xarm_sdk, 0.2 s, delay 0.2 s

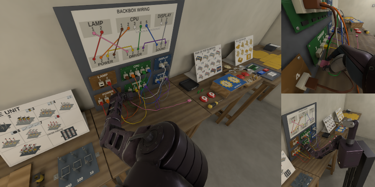R 448 -599 973, 52 -42 -74, -65 -76 -2, 7, tips 10 26 106, 13 53 107, 5 37 53, -8 36 47, -18 34 43. Base. Head -65 43. Camera 86 -78 1578, 31 -66 -68, -90 -43 0
arm.set_servo_cartesian([447.8, -599.3, 972.7, -178.4, -41.9, -41.9])
arm.set_gripper_position(69)
arm.move_thumb(10.2, 26.1, 105.7)
arm.move_index(12.8, 53.3, 107.0)
arm.move_middle(5.2, 37.2, 53.4)
arm.move_ring(-8.3, 35.8, 47.4)
arm.move_little(-18.0, 34.4, 42.9)
base.move(0.0, 0.0, 0.0)
head.move(-64.8, 43.1)

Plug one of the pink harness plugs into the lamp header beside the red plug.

arm.set_servo_cartesian([435.2, -619.2, 967.0, -178.3, -41.9, -41.9])
arm.set_gripper_position(0)
arm.move_thumb(13.3, 41.0, 101.8)
arm.move_index(15.1, 37.5, 102.2)
arm.move_ring(-8.4, 35.9, 47.1)
arm.move_little(-18.2, 34.7, 43.6)
base.move(-0.1, -0.1, 0.0)
